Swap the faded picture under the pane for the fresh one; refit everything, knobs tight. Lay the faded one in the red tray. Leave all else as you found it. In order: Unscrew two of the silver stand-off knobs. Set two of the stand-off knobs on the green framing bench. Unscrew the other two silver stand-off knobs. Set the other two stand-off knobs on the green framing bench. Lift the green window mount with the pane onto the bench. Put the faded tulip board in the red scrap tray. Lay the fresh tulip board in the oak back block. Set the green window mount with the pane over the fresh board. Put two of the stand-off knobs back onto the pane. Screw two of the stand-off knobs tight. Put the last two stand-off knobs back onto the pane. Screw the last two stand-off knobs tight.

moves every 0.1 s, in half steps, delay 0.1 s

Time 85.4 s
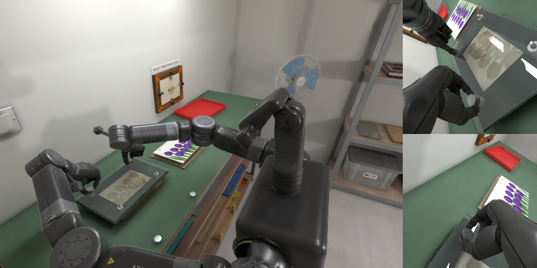C530 R426645441477597507530500596009t515530624i516563625m507543565r490541558l478541553e506603432 L402645397479597513447500415008t515469624i515436625m507456566r491461558l479461553e446610314

R503494501500444496500e532490555 L504492500499444498500e492490452
R501494502500420491500t503514496i502484495m500502499r500501499 L505492502498420496500t502485495m500499498r500499499l500499499e494482446
R501494502501410488500 L504492503499408494500e497474461
R501496502502404487500 L502492504501404490500e501468481
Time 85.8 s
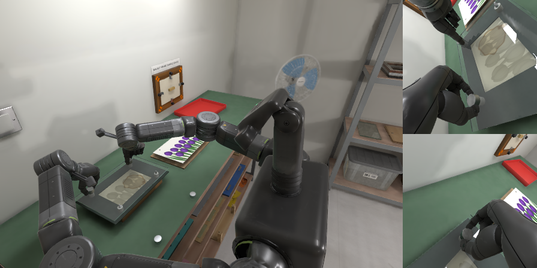C530 R425645441480598500498500600009t515529624i516563625m507544563r490542557l478541551e511601441 L402645396478597505476500403008t515469624i515436625m507456564r490459557l479460552e444609306

R500496500506402486500 L502492504504402486500r500498499l500499500e504464498
R499496498511400483500 L499492503506400486500e504474512
R499496498516396483500 L498494501511394483500e502492521
R500496496521390484500 L500494500515390481500
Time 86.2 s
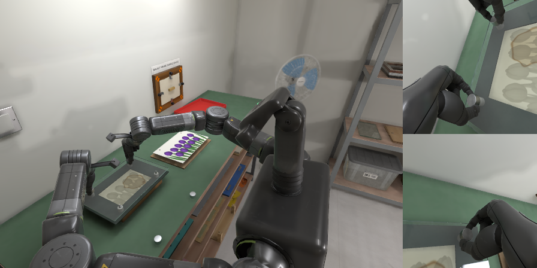C530 R425645441493600495436500577010t517529624i516563625m507545563r490542556l478541551e520601452 L402645396487599494542500409009t516470624i515437625m507455562r490458556l478458551e445602303

R502496495524386489500 L499492498520386482500
R503498494526386493500 L500492496525384487500
R506496494524390498500 L502492495526386493500e509488545
R507498496522392502500 L504494495525390496500
